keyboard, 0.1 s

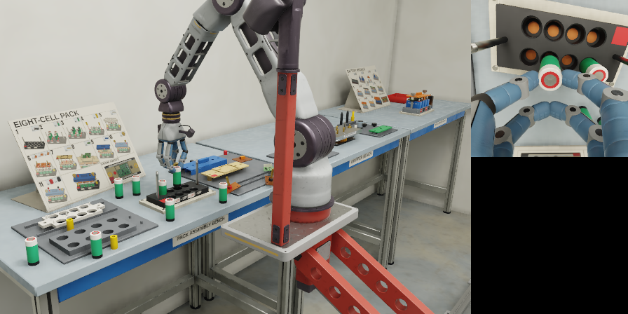R -202 469 1447, 0 100 -1, -52 -1 -85, 19, tips 18 -16 146, 18 19 147, -18 5 142, -18 -5 142. Base. Camera 1430, 0 29 96, 100 -1 0

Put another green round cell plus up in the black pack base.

> f2 x15
